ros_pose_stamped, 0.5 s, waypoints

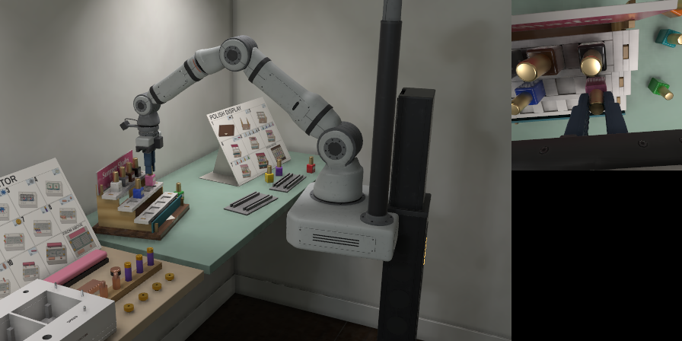R 704 -46 159, 0 0 -100, 8 -100 0, 17. Camera -242 1734 807, 29 -90 -31, -95 -31 1
pose: {position: {x: 0.7044, y: -0.0456, z: 0.1587}, orientation: {x: -0.999, y: -0.040, z: -0.001, w: 0.000}}
gripper: {position: 0.0170}

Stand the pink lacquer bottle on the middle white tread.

pose: {position: {x: 0.7042, y: -0.0456, z: 0.1460}, orientation: {x: -0.999, y: -0.040, z: -0.001, w: 0.000}}
gripper: {position: 0.0111}
